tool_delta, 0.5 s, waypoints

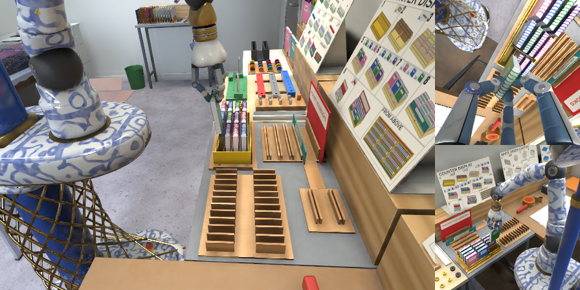R -27 293 689, 7 100 -1, 100 -7 -6, 17, tips 0 -15 148, 14 10 147, -14 10 147. Base. Camera 507, -3 55 83, 100 6 0

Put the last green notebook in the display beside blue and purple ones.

R514499550500501503486t500517492i497489497m503489497 B500500500
